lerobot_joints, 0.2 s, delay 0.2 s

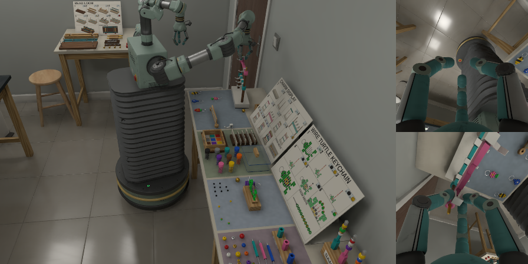R joints 111 14 -90 58 -124 133 17, 589 -109 1072, -1 0 -100, -94 34 1, 12, tips 0 -24 148, 7 5 147, -8 5 147. L joints 149 64 -125 128 157 -113 -127, 328 318 1036, 0 0 -100, 76 -65 0, 32, tips 0 24 146, 21 -12 147, -21 -12 147. Torso joints 277. Base. Camera -349 -1696 1867, 31 73 -61, 93 -36 3
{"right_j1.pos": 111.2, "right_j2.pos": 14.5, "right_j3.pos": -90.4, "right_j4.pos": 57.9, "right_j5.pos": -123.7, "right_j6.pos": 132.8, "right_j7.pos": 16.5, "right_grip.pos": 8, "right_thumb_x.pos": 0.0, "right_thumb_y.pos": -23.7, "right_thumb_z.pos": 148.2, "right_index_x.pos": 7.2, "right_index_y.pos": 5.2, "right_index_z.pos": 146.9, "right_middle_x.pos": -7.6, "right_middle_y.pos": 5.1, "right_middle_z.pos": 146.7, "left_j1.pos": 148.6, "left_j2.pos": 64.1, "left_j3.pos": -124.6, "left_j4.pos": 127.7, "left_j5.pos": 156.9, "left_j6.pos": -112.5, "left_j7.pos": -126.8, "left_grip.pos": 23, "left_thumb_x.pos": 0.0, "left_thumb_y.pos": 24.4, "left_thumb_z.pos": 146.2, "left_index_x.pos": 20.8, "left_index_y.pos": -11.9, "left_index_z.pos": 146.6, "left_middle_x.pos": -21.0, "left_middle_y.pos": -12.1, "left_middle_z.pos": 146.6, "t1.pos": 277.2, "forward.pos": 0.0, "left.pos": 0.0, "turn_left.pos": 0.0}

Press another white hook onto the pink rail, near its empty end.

{"right_j1.pos": 110.6, "right_j2.pos": 14.0, "right_j3.pos": -91.3, "right_j4.pos": 56.3, "right_j5.pos": -123.1, "right_j6.pos": 133.3, "right_j7.pos": 15.1, "right_grip.pos": 0, "right_thumb_x.pos": 0.0, "right_thumb_y.pos": -17.6, "right_thumb_z.pos": 146.3, "right_index_x.pos": 6.4, "right_index_y.pos": 2.3, "right_index_z.pos": 146.1, "right_middle_x.pos": -6.4, "right_middle_y.pos": 1.3, "right_middle_z.pos": 145.2, "left_j1.pos": 148.6, "left_j2.pos": 64.1, "left_j3.pos": -124.6, "left_j4.pos": 127.7, "left_j5.pos": 156.9, "left_j6.pos": -112.5, "left_j7.pos": -126.7, "left_grip.pos": 23, "left_thumb_x.pos": 0.0, "left_thumb_y.pos": 24.0, "left_thumb_z.pos": 146.5, "left_index_x.pos": 20.7, "left_index_y.pos": -11.8, "left_index_z.pos": 146.7, "left_middle_x.pos": -20.9, "left_middle_y.pos": -12.1, "left_middle_z.pos": 146.6, "t1.pos": 277.2, "forward.pos": 0.0, "left.pos": 0.0, "turn_left.pos": 0.0}
